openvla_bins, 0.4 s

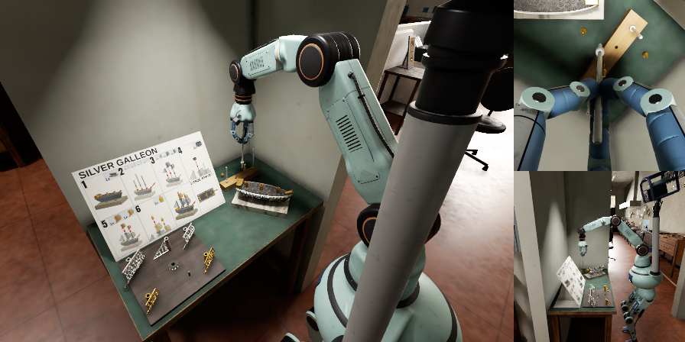R -53 -120 952, -4 81 58, -74 -42 53, 1, tips 0 -9 146, 7 4 146, -8 4 147. Base. Camera 705, 5 -80 -60

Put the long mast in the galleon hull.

169 142 74 131 120 124 0 128 128 128 128 128 128 128 128 128 128 128 128
